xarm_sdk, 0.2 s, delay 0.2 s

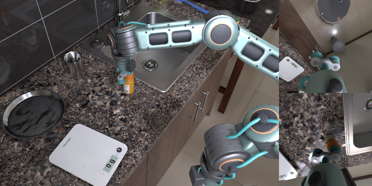R 629 -498 1011, -4 -3 -100, -67 -74 5, 40. L 489 -10 1099, 0 0 -100, 0 100 0, 40. Camera 682 198 1699, -10 -66 -75, -99 15 0
right.set_servo_cartesian([629.4, -498.0, 1010.7, 177.1, 0.9, -42.5])
right.set_gripper_position(850)
left.set_servo_cartesian([488.6, -10.5, 1098.5, 180.0, 0.0, -180.0])
left.set_gripper_position(850)

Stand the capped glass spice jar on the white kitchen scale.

right.set_servo_cartesian([628.7, -498.6, 1037.5, 179.9, 0.0, -42.5])
left.set_servo_cartesian([488.5, -10.9, 1098.2, 180.0, 0.0, -180.0])
